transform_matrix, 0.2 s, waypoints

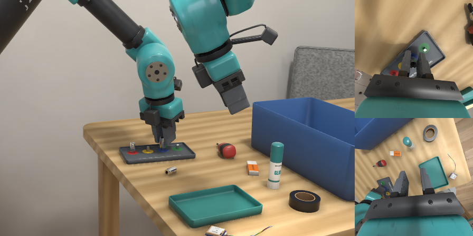R 620 -187 195, 43 -21 -88, -60 -79 -10, 30. L 696 67 40, 26 4 -97, 16 -99 0, 17. Camera -63 -667 403, 71 65 -29, 68 -73 4
right matrix: 0.673 -0.604 0.426 0.620 -0.575 -0.790 -0.212 -0.187 0.465 -0.102 -0.879 0.195; gripper: 0.030
left matrix: 0.953 0.164 0.256 0.696 0.159 -0.986 0.041 0.067 0.259 0.001 -0.966 0.040; gripper: 0.017

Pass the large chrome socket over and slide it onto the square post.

right matrix: 0.673 -0.604 0.426 0.619 -0.575 -0.790 -0.212 -0.186 0.465 -0.102 -0.879 0.194
left matrix: 0.951 0.173 0.256 0.696 0.167 -0.985 0.044 0.067 0.259 0.001 -0.966 0.032; gripper: 0.000
